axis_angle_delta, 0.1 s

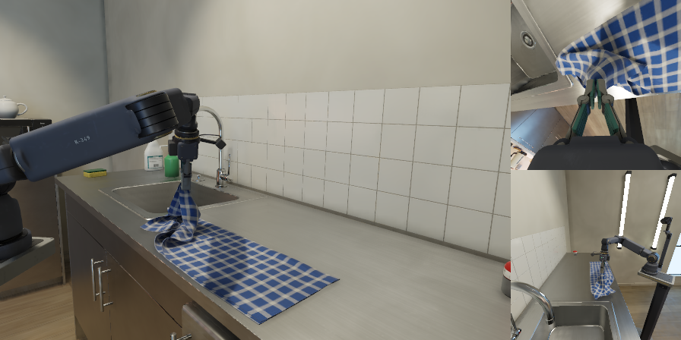R 365 374 1047, -11 23 -97, 41 -88 -26, 3. Camera 641 -544 1247, -9 98 -17, 100 9 2

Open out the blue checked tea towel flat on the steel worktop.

position: 2.7 1.7 -0.1; rotation: -0.20 0.98 0.00 11.1; gripper: 0.5
